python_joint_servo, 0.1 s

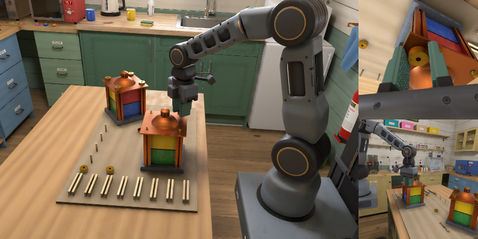R joints 39 9 113 0 57 105, 365 -242 179, 0 1 -100, -59 80 0, 28. Torso joints 512. Base. Camera 363 598 649, 1 -86 -52, -100 -4 5
arm.servo_j([0.673, 0.165, 1.978, 0.004, 1.002, 1.830])
arm.gripper.move(0.028)
torso.move(0.512)
base.move(0.000, 0.000, 0.000)

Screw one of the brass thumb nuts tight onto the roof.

arm.servo_j([0.672, 0.167, 1.977, 0.002, 1.003, 1.334])
